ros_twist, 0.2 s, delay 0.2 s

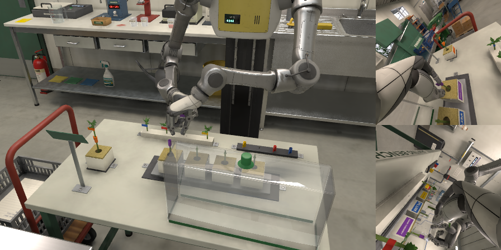R 453 -172 112, 97 17 -15, -16 99 5, 0, tips 18 42 122, 20 56 123, 7 48 68, -11 46 61. L 624 -154 165, 10 -6 -99, -46 88 -10, 8, tips 16 -33 134, 17 -67 136, 7 -47 80, -11 -44 71. Base. Camera 1500 142 776, -81 -24 -54, -27 96 -3

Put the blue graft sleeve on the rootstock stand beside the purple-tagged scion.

right_twist: {linear: {x: 0.217, y: -0.010, z: 0.089}, angular: {x: 0.00, y: 0.07, z: -0.01}}
right_gripper: {position: 0.000}
right_thumb: {thumb_x: 0.000, thumb_y: 0.000, thumb_z: 0.000}
right_index: {index_x: 0.000, index_y: 0.000, index_z: 0.000}
right_middle: {middle_x: 0.000, middle_y: 0.000, middle_z: 0.000}
right_ring: {ring_x: 0.000, ring_y: 0.000, ring_z: 0.000}
left_twist: {linear: {x: -0.123, y: 0.164, z: -0.076}, angular: {x: -0.03, y: 0.03, z: 0.15}}
left_gripper: {position: 0.008}
left_thumb: {thumb_x: 0.000, thumb_y: 0.000, thumb_z: 0.000}
left_index: {index_x: 0.000, index_y: 0.000, index_z: 0.000}
left_middle: {middle_x: 0.000, middle_y: 0.000, middle_z: 0.000}
left_ring: {ring_x: 0.000, ring_y: 0.000, ring_z: 0.000}
cmd_vel: {linear: {x: 0.000, y: 0.000}, angular: {z: 0.00}}
